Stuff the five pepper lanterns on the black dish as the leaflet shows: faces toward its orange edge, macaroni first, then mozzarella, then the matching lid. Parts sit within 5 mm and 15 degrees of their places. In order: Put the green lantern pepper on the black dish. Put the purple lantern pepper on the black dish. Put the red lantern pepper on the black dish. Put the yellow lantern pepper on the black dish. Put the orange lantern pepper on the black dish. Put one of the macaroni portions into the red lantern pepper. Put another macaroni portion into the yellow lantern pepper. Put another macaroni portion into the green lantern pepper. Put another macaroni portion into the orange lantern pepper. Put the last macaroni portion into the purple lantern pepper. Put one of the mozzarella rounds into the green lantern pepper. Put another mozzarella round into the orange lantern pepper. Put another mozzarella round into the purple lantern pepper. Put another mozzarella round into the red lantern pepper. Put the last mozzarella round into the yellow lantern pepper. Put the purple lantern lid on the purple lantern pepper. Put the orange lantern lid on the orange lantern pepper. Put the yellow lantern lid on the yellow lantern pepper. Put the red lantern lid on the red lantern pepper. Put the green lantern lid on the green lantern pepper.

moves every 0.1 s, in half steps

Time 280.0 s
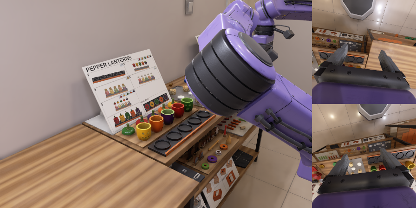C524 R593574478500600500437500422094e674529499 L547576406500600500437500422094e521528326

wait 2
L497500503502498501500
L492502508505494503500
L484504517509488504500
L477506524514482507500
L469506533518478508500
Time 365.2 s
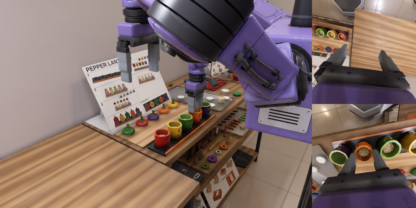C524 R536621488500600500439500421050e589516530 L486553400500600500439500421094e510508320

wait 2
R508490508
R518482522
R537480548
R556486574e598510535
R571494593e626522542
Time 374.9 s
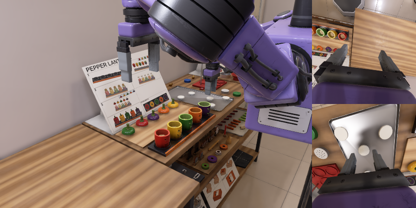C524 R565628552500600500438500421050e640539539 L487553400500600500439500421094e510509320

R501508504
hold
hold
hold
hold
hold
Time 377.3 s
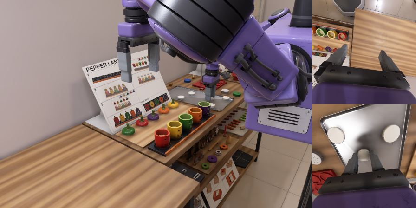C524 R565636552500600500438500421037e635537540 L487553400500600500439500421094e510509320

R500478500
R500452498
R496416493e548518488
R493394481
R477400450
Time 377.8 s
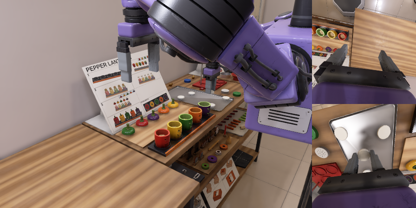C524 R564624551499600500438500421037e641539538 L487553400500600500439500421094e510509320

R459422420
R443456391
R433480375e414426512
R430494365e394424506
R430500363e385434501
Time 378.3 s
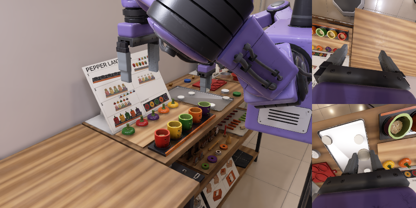C524 R553616530501600501438501421037e631529539 L486553400500600500439500421094e510508320

R431500361e376438492
R431500361e372448483
R431500361e367454474
R429500361e365464464
R429500361e367470456
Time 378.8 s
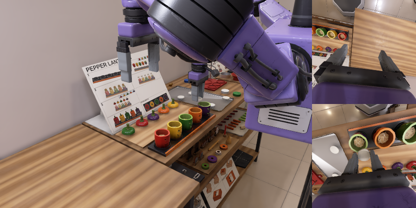C524 R539616503501600501438501421037e605517536 L486553400500600500439500421094e510508320

R429500361e368476445
R430500363e375482437
R433500368e384490435
R444500386
R456500410
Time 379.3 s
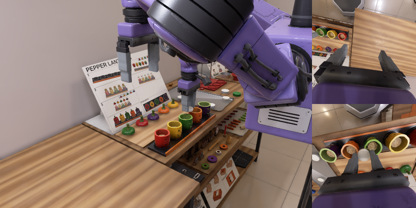C524 R527616478501600501438501421037e581514524 L486553400500600500439500421094e510508320

R473500443
R484500471
hold
hold
hold
hold
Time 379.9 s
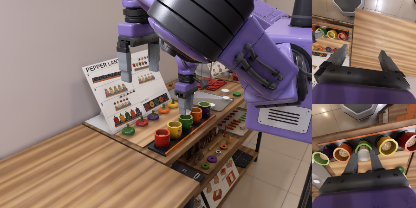C524 R524616473500600500438500421037e575513519 L486553400500600500439500421094e510509320

hold
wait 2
R500514500
R500526500
R500530500
R500524502
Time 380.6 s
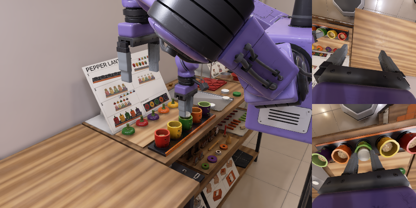C524 R524619473500600500438500421037e574515519 L487553400500600500439500421094e510509320

R500514502
R502508500500500500512
hold
R500500500
hold
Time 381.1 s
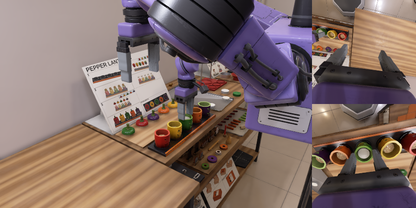C524 R524621473500600500438500421049e573516519 L486553400500600500439500421094e510509320

hold
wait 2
R509490510e516500514
R517482525
R537480555
R554486583e585494557
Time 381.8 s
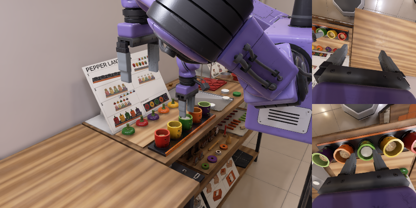C524 R526619476500600500438500421049e577515522 L486553400500600500439500421094e510509320

R570494606e608500567
R580498618500500500500e625510569
R583500623e633516561
R583500623e641522553
R583502621e645532543
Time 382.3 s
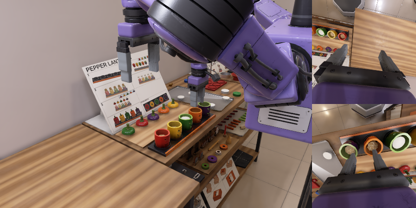C524 R541618498499600500438499421049e601516535 L486553400500600500439500421094e510509320

R583502621e649542532
R583502621e650554521
R583504621e649566511
R576522613e631576504
R566544597
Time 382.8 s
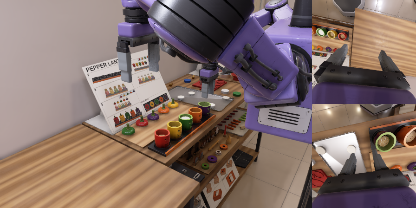C524 R556618522499600499438499421049e631528539 L487553400500600500439500421094e510509320

R548560568
R529564542
R513546519
hold
hold
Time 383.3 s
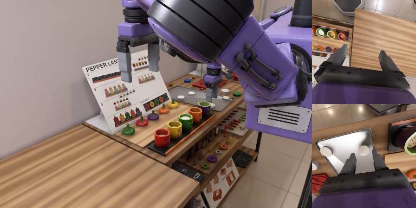C524 R563628531500600500438500421049e636534539 L486553400500600500439500421094e510509320

R500502502
hold
hold
hold
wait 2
R500512500
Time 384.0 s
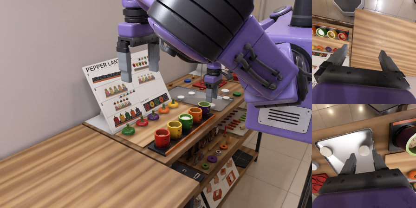C524 R563629531500600500438500421049e636534539 L486553400500600500439500421094e510509320

R500524500
R500534500
R500536498
R500528498
R500518498
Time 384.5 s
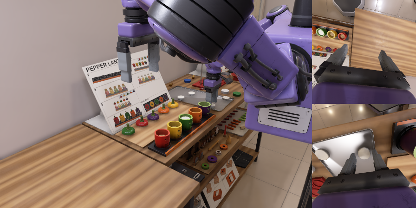C524 R563634531500600500438500421049e632534540 L486553400500600500439500421094e510509320

R500508500
R500504500
hold
hold
hold
R500500500500500500485
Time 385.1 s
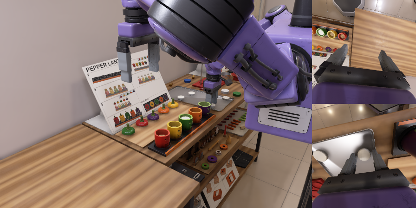C524 R563636531500600500438500421049e631534540 L487553400500600500439500421094e510509320

hold
hold
hold
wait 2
R500478500
R500454498e531506494
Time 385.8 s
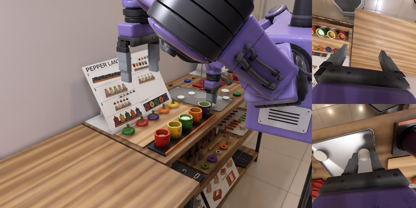C524 R562634531500600500438500421037e632534540 L486553400500600500439500421094e510509320

R497420495
R492398485
R475402459
R457420430
R440452402e401418501
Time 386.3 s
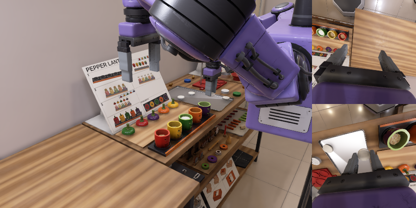C524 R558617525500600501438500421037e636530539 L487553400500600500439500421094e510508320

R430476386e373420495
R425494375e356434487
R424500373e354442478
R426502372e356458469
R428500378e366468460
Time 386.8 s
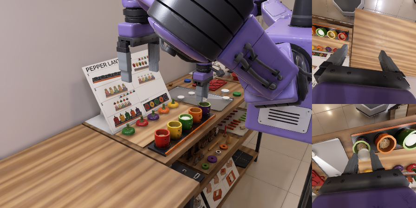C524 R544616501501600501438501421037e608516536 L487553400500600500439500421094e510508320

R438500394e387480461
R452500415
R470500448
hold
R496500491
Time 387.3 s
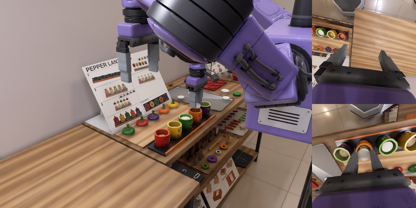C524 R536615488500600500438500421037e592513530 L486553400500600500439500421094e510508320

hold
hold
hold
hold
hold
hold
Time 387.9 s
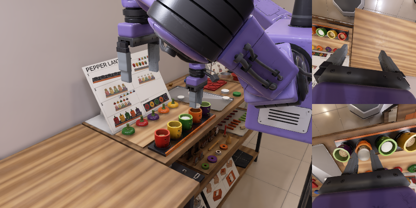C524 R536616488500600500438500421037e592513529 L486553400500600500439500421094e510509320

R500514502
R498528500
R500534500
R500528500
R500516500
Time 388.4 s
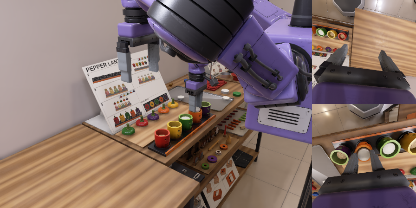C524 R536620488500600500438500421037e589515529 L486553400500600500439500421094e510509320

R500508500500500500512
R500502500
hold
hold
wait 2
R509490510
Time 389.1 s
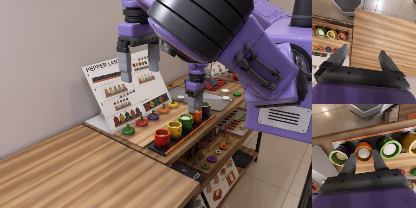C524 R536621488500600500438500421049e589515529 L487553400500600500439500421094e510509320

R519480524e542498518
R541480554e578502532
R562486579e610514542
R578494602e635522544
R586498610e653536539
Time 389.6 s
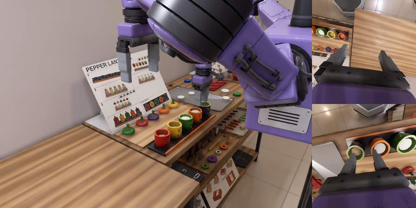C524 R546618501500600500438500421049e604516535 L486553400500600500439500421094e510509320

R589500614
R591502613
R585502608e666584505
R582502603502502500500
R569502585500500500500
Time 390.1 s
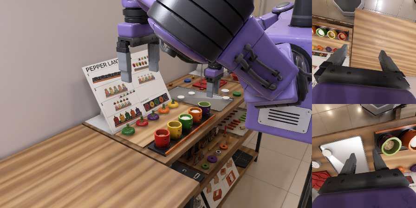C524 R562618523499600500438499422049e637530538 L486553400500600500439501421094e510509320

R558502572e623704458
R548504558500498498500e582684450
R550504557e553620449
R556504566e546590447
R566504582e545576443
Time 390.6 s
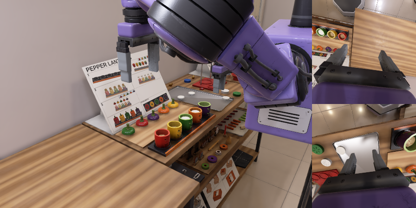C524 R572618535499600499439498421049e656564529 L486553400500600500439500421094e510509320

R579516598e543568442
R582534603e537562443
R573550591e524554450
R551558563e513542464
R530554538e504532476
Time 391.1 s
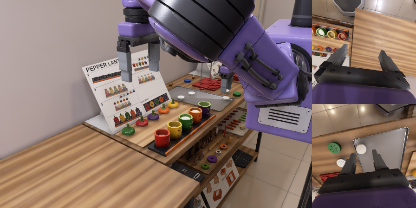C524 R585625552499600499438499421049e662576519 L487553400500600500439500421094e510508320

hold
R506518507
hold
hold
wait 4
R500512500
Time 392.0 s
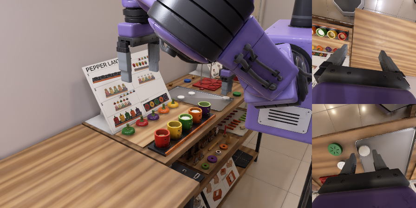C524 R586629553500600500438500421049e662578517 L487553400500600500439500421094e510509320

R500524500
R500536498
R500536500e498516490
R500528498e498516490
R500518500
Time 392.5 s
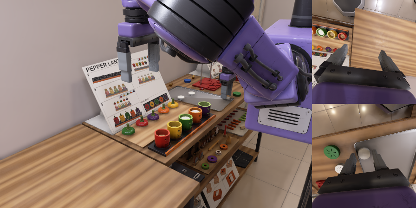C524 R586634553500600500438500421049e662580516 L487553400500600500439500421094e510509320

hold
R500504500
hold
R500500500500500500485
hold
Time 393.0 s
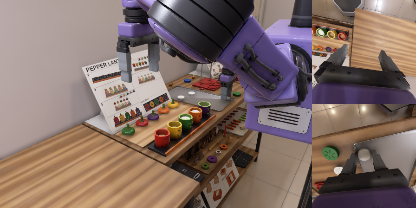C524 R586635553500600500438500421038e662581516 L487553400500600500439500421094e510509320

hold
hold
R500500500500500500497
R500500500500500500497
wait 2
R500478500
R500454498
R497420495e506466517
R490398486e506458523
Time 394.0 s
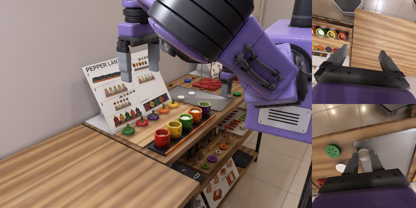C524 R586632553500600500438500421037e662578517 L487553400500600500439500421094e510509320

R469402460e494450534
R448422433e485442545
R427452407e471434557
R416476391e457424565
R413490384500500500500e439382577
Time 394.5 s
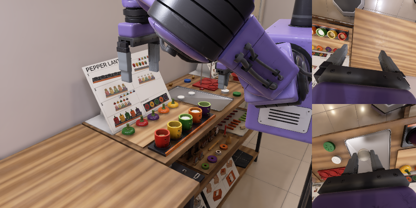C524 R576616541500600500438500421037e659567526 L487553400500600500439500421094e510509320

R413498384e410326583
R413500384e373284576
R413500384e344292552
R413500384e329334525
R414502384e334384505
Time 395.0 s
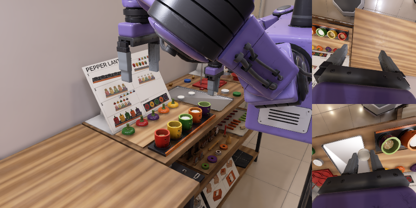C524 R559615518501600501438502422037e634530539 L487553400500600500439500421094e510508320

R427502401e360426494
R443502422e394456490
R464500449
hold
hold
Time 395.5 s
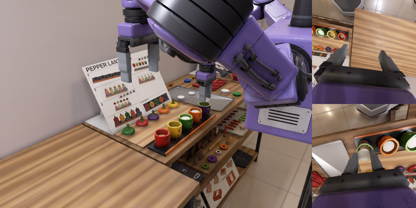C524 R549616504500600501438501421037e613519538 L486553400500600500439500421094e510509320

hold
hold
hold
hold
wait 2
R500514500
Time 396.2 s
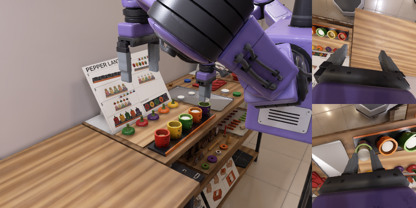C524 R549616503500600500438500421037e613520538 L487553400500600500439500421094e510509320

R500528500
R500534500
R499528502
hold
R500506500500500500512
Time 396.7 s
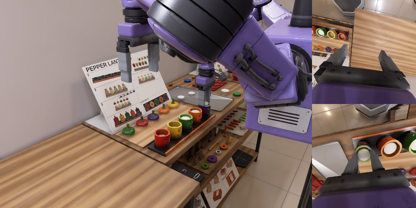C524 R548621504500600500438500421037e611521538 L486553400500600500439500421094e510509320

hold
hold
hold
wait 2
R499490513
R497482528
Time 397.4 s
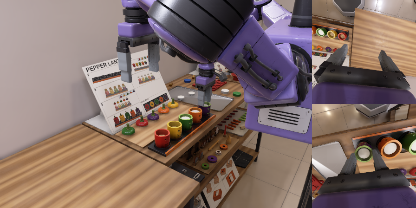C524 R548620504500600500438500421049e611521538 L486553400500600500439500421094e510509320

R495480561e543510508
R492486591e548522510
R491494618
R490500631
R490500637
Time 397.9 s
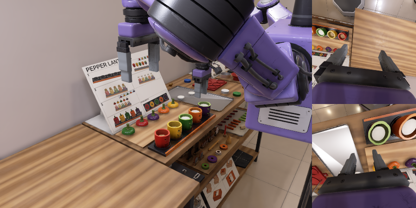C524 R547618523500600500438500421049e619524540 L487553400500600500439500421094e510508320

R490500637e520522505
R490500637e507520504
R490500639e499520504
R490504639e486514503
R490510637e474516505
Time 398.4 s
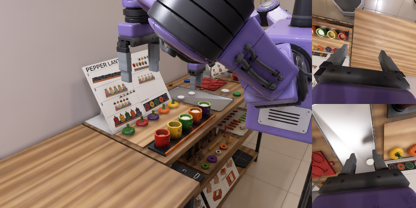C524 R545618550500600499438500421049e621528540 L487553400500600500439500421094e510509320

R489526627e462522506
R489542612
R492554583
R494556551
R496542524
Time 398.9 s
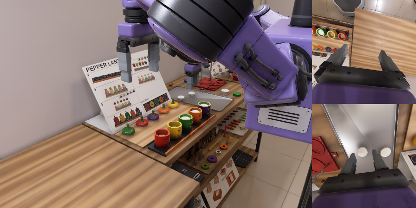C524 R543627569500600499438500421049e613533541 L486553400500600500439500421094e510509320

hold
hold
hold
hold
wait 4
R501514504
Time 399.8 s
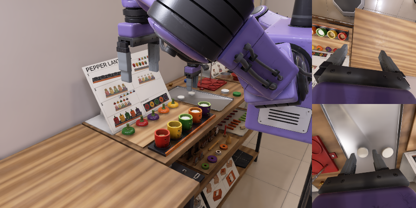C524 R543629569500600500438500421049e611534541 L487553400500600500439500421094e510509320

R500526508
R501538510
R499538511
R500530506
R499520504
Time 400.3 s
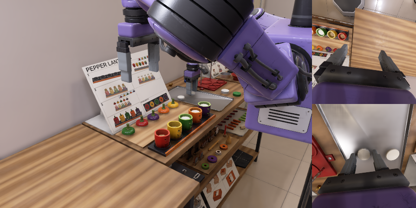C524 R543635571500600500438500421049e608537541 L486553400500600500439500421094e510509320

hold
hold
hold
R500500500500500500485
hold
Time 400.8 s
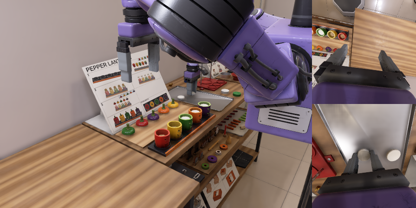C524 R543636571500600500438500421037e608537541 L487553400500600500439500421094e510509320

hold
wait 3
R500478500
R500452498
R499416494e533470500
R495394481
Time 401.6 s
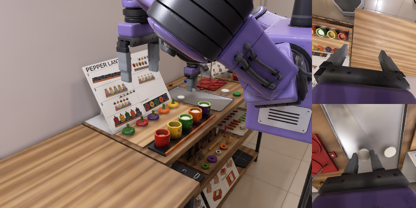C524 R542628571500600500438500421037e610535541 L486553400500600500439500421094e510509320

R483400449
R472424414
R462456382e494466491
R455480365e479472491
R451492358
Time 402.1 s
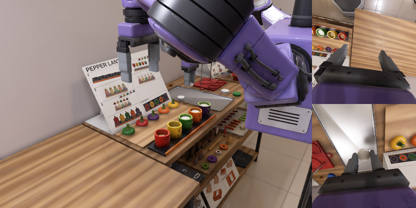C524 R536616552500600501438501421037e613527540 L487553400500600500439500421094e510509320

R453498357
R453500357
R453500355e435472479
R453500355e430474475
R453500355e424478470
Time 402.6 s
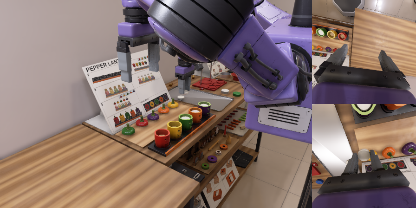C524 R527616524500600501438501421037e601521536 L486553400500600500439500421094e510508320

R453500355e418478463
R453500357e414478456
R453500355e410480449
R453500357e409484443
R453500355e409488436
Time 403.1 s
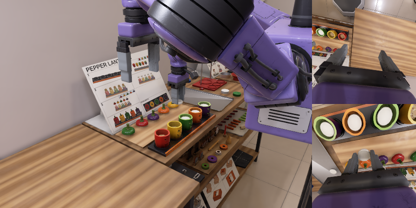C524 R518616496500600501438501421037e584517527 L486553400500600500439500421094e510508320

R453500357e412492430
R453500357e414496423
R453500357e417500418
R453498355e422504413
R453498357e428508411
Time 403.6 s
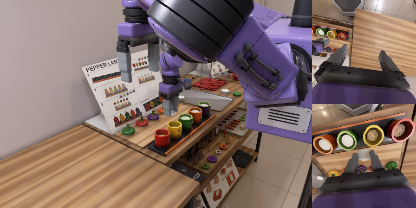C524 R508616468501600501438501421037e566516512 L486553400500600500439500421094e510508320

R454500359e433514406
R455500365e439518406
R462500384e452516417
R470498408e465516435
R481498443
